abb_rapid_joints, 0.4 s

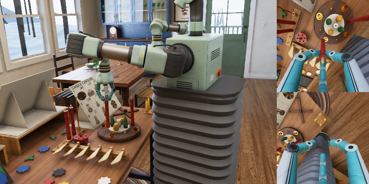R joints 114 69 -99 120 -117 120 -15, 389 -352 355, 0 0 -100, -90 -43 0, 44, tips 0 -30 146, 26 15 147, -26 15 147. L joints 103 27 -110 108 -109 87 -55, 464 101 245, 2 0 -100, -32 -95 -1, 16, tips 0 17 146, 15 -8 146, -13 -7 146. Torso joints 486. Base. Camera -333 1087 672, 49 -82 -30, -86 -51 -3
T_ROB_R: MoveAbsJ [113.9,68.8,-99.1,119.6,-116.9,120.0,-15.3], vmax, fine, tool0;
T_ROB_R: g_MoveTo 43.7;
T_ROB_R: Set_thumb [0.0,-29.7,146.4];
T_ROB_R: Set_index [26.0,14.8,146.9];
T_ROB_R: Set_middle [-26.1,14.8,146.9];
T_ROB_L: MoveAbsJ [103.5,27.1,-110.1,108.5,-109.1,86.7,-55.2], vmax, fine, tool0;
T_ROB_L: g_MoveTo 16.3;
T_ROB_L: Set_thumb [0.0,16.6,145.8];
T_ROB_L: Set_index [14.6,-8.0,146.0];
T_ROB_L: Set_middle [-13.4,-7.3,146.0];
Set_torso [486.3];
Set_base [0.0,0.0,0.0];

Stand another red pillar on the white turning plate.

T_ROB_R: MoveAbsJ [113.9,68.7,-99.1,119.6,-116.9,119.9,-15.2], vmax, fine, tool0;
T_ROB_R: g_MoveTo 44.0;
T_ROB_R: Set_thumb [0.0,-30.3,146.3];
T_ROB_R: Set_index [26.0,14.5,146.1];
T_ROB_R: Set_middle [-26.2,14.8,146.8];
T_ROB_L: MoveAbsJ [100.4,20.1,-107.6,118.2,-113.6,86.6,-37.2], vmax, fine, tool0;
T_ROB_L: g_MoveTo 1.4;
T_ROB_L: Set_thumb [0.0,5.2,140.1];
T_ROB_L: Set_index [-1.2,0.9,136.8];
T_ROB_L: Set_middle [2.5,1.4,136.4];
Set_base [0.0,0.1,0.0];
